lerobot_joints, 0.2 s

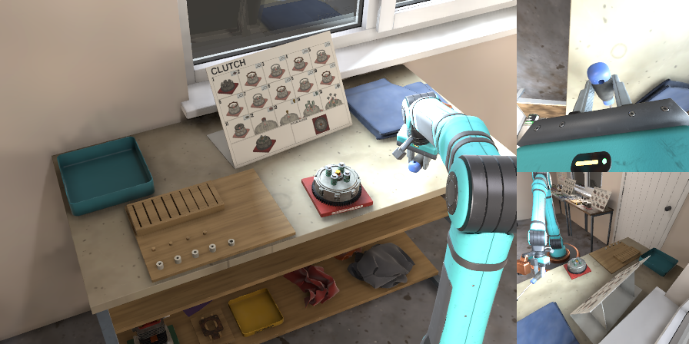R joints 46 1 115 -11 48 38, 475 -482 64, 9 -30 -95, 98 20 2, 33. Camera -161 671 1103, 57 -50 -65, -68 -74 -2
{"j1.pos": 46.3, "j2.pos": 1.0, "j3.pos": 114.6, "j4.pos": -11.3, "j5.pos": 48.3, "j6.pos": 38.5, "grip.pos": 30}

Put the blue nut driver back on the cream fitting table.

{"j1.pos": 46.4, "j2.pos": 2.1, "j3.pos": 117.3, "j4.pos": -14.0, "j5.pos": 44.1, "j6.pos": 39.6, "grip.pos": 0}
